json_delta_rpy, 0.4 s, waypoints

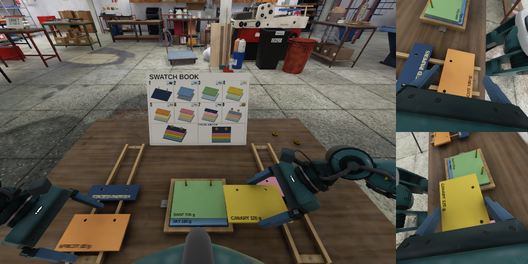R 313 -158 82, -2 67 -74, 100 1 -1, 99. L 254 274 57, -3 -67 -74, -100 3 1, 102. Base. Head 0 39. Camera 115 0 477, 77 0 -64, 0 -100 0

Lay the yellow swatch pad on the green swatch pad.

{"right": {"position": {"x": 32.5, "y": 106.9, "z": 0.6}, "rotation": {"roll": 0.1, "pitch": -0.1, "yaw": -0.2}, "grip": 0.80}, "left": {"position": {"x": 0.0, "y": 0.2, "z": 0.0}}, "base": {"forward": -0.1, "left": 0.1, "turn_left": 0.0}}
